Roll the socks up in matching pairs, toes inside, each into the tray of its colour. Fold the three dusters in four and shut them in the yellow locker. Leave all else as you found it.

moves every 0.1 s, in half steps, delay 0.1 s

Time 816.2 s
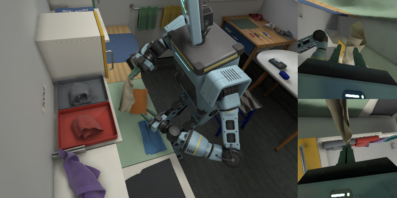C549 R491661423438553442568500427002e495691496 L514714410425503566434500425037e626705343

hold
hold
hold
hold
hold
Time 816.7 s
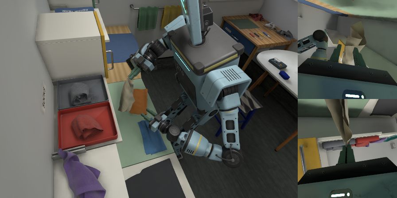C549 R491661423438553442568500427002e495691496 L515714410425503566434500425037e626705343

hold
hold
hold
hold
hold
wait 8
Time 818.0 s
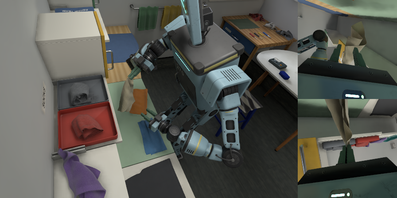C549 R491661423438553442568500427002e495691496 L515714410425503566434500425037e626705343

hold
hold
hold
hold
hold
R502502501497510490500e462446526
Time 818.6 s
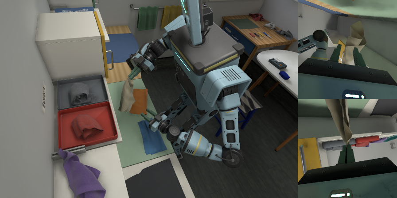C549 R491661423438553442568500427002e495691496 L515714410425503566434500425037e626705343

R502504508494520479500e440406539
R500504513492524473500e451410531
R501506510492524473500e466426518
R503502510493526475500e476436509
R503502510492526473500e483448507
